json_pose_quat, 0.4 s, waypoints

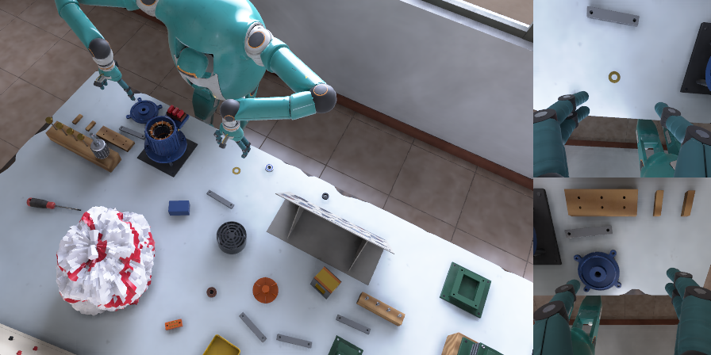R 319 -266 148, 0 0 -100, 5 -100 0, 121, tips 0 -69 147, 12 69 148, -12 70 147. L 320 269 152, 0 -1 -100, 4 -100 1, 91, tips 0 55 145, 12 -54 146, -12 -54 147. Base. Camera 1022 740 1529, -42 -19 -89, -48 88 4
{"right": {"position": [0.319, -0.266, 0.148], "rotation": [0.002, 1.000, 0.027, -0.002], "gripper": 0.121, "thumb": [0.000, -0.069, 0.147], "index": [0.012, 0.069, 0.148], "middle": [-0.012, 0.070, 0.147]}, "left": {"position": [0.320, 0.269, 0.152], "rotation": [0.007, 1.000, 0.019, 0.000], "gripper": 0.091, "thumb": [0.000, 0.055, 0.145], "index": [0.012, -0.054, 0.146], "middle": [-0.012, -0.054, 0.147]}, "base": [0.000, 0.000, 0.000]}

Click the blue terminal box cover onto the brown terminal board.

{"right": {"gripper": 0.123, "thumb": [0.000, -0.067, 0.146], "index": [0.012, 0.066, 0.147], "middle": [-0.012, 0.065, 0.147]}, "left": {"position": [0.325, 0.267, 0.152], "rotation": [0.007, 1.000, 0.023, 0.000], "gripper": 0.092}}
